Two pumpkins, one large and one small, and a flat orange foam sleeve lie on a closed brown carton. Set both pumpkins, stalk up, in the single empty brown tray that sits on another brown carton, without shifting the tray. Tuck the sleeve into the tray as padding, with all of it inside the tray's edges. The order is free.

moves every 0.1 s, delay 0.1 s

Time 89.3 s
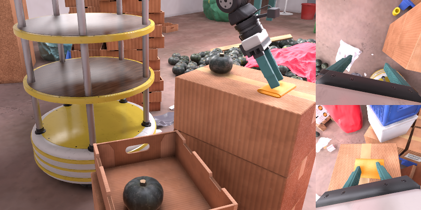C524 R586580457549583473452499412052e501458504 L605556569500600500432500427110e554417586

R502505498500500499490
R499503499500500500490
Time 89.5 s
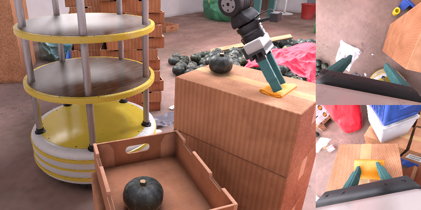C524 R588582456549583473453500412052e501462504 L605556569500600500432500427110e554417586

R498503500
hold
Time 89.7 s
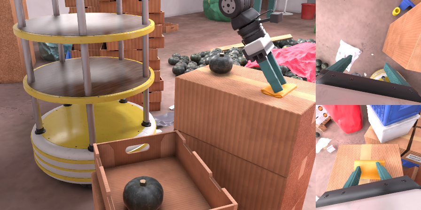C524 R588583456549583473453500412052e501462504 L605556569500600500432500427110e554417586

R497503501500500500490
R497503501500500500490
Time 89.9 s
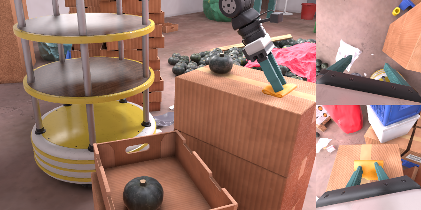C524 R588583456549583473453500412043e501462504 L605556569500600500432500427110e554417586

R497503500500500501490
R497503500501500501490
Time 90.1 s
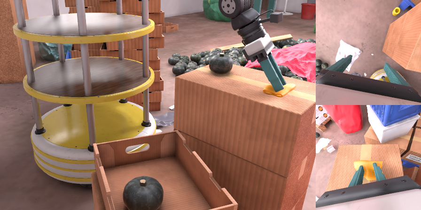C524 R588583456550582473453500412033e501462504 L605556569500600500432500427110e554417586

R497503501501500500490
R497503501500500500490
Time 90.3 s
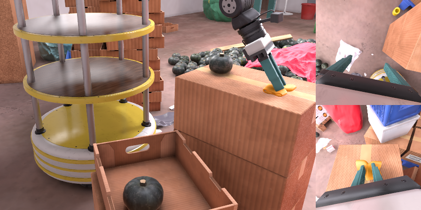C524 R588583456549583473453500412023e501463505 L605556569500600500432500427110e554417586

R497503501500500501493
R497503501500500501493
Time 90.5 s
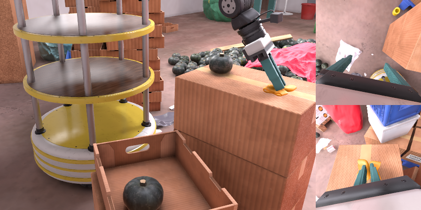C524 R588583456550583473453500412014e501462504 L605556569500600500432500427110e554417586

hold
R497502500
